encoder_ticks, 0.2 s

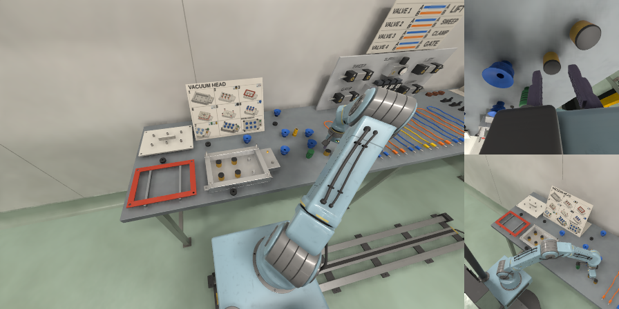R joints 52 45 8 83 -24 61 -9, 464 -431 49, 0 0 -100, -75 -66 0, 39. Torso joints 500. Base. Camera 16 169 625, 65 -14 -75, -21 -98 0
2639,2561,2144,2998,1775,2741,1945,39,500,0,0,2048

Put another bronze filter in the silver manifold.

2640,2576,2143,3011,1788,2701,1962,39,500,0,0,2048
